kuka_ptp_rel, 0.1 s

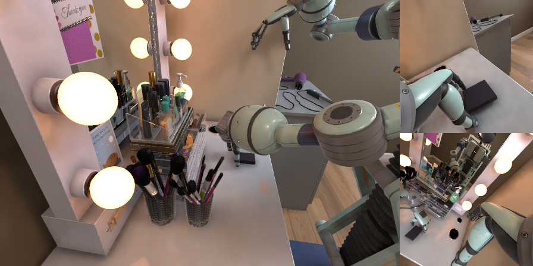R joints 59 72 -33 138 -109 96 -125, 428 -295 395, -1 0 -100, 100 0 -1, 96, tips 15 -12 123, 21 106 124, 4 106 125, -13 107 122. L joints 58 -2 -83 46 98 -54 -54, 511 -127 14, -17 0 -99, 1 100 0, 48, tips 15 -4 124, 15 -90 125, 6 -44 74, -10 -40 66. Torso joints 463. Camera 553 539 482, 14 -86 -49, -99 -16 1

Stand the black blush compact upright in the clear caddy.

L: PTP_REL {A1 0.00, A2 -0.10, A3 -0.04, A4 0.09, A5 -0.12, A6 0.07, A7 0.22}
L: GRIP(41.5)
L: SET_thumb({thumb_x 0.1, thumb_y -3.9, thumb_z 0.0})
L: SET_index({index_x 0.0, index_y 4.0, index_z 0.0})
